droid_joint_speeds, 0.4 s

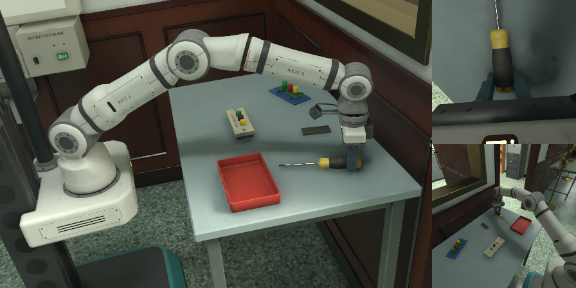R joints 24 55 54 4 71 -2, 719 -274 779, 3 6 -100, 40 91 7, 32. Torso joints 320. Base. Camera 240 -1089 1414, 15 84 -51, 96 -24 -12

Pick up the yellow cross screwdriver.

[0.01, 0.11, -0.33, -0.02, 0.40, 0.05, 0.72, 0.000, 0.000, 0.000, 0.000]
